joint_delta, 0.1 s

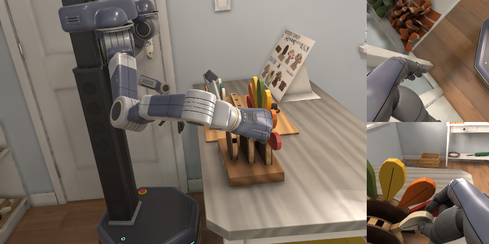R joints 68 61 -35 48 88 -88 -25, 521 -491 930, 10 65 -75, 99 0 13, 2, tips 15 33 124, 16 55 125, 7 45 63, -10 43 56, -22 42 51. L joints -5 -44 36 94 38 -50 -44, 92 359 563, -42 0 -91, -91 0 42, 96, tips 15 12 123, 21 -106 124, 4 -106 125, -13 -107 122, -28 -104 102. Torso joints 521. Base. Camera 470 -1275 1310, -17 90 -40, 99 13 -11

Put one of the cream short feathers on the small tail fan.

R502491499511498501504498t502515495i502488495m500499500r500499500l500500500 B500500500
